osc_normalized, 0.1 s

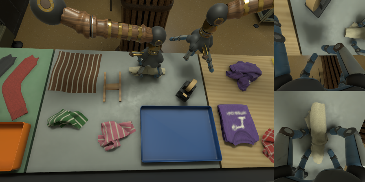R 428 2 21, 0 0 -100, -70 71 0, 102, tips 0 -61 179, 61 0 179, 0 60 179, -60 0 179. L 384 234 110, 0 0 -100, 71 -71 -1, 26, tips 0 23 179, 146 0 157, 0 -23 179, -146 0 158. Base. Camera 890 -125 800, -37 7 -93, 1 100 7

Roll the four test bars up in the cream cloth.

[-0.017, -0.001, 0.001, 0.000, 0.000, 0.000, -0.04, 0.000, 0.000, 0.000, 0.000, 0.000, 0.000, 0.000, 0.000, 0.000, 0.000, 0.000, 0.000, 0.000, 0.000, 0.000, 0.000, 0.000, 0.000, 0.74, 0.000, 0.000, 0.000, 0.000, 0.000, 0.000, 0.000, 0.000, 0.000, 0.000, 0.000, 0.000, 0.000, 0.000, 0.000]
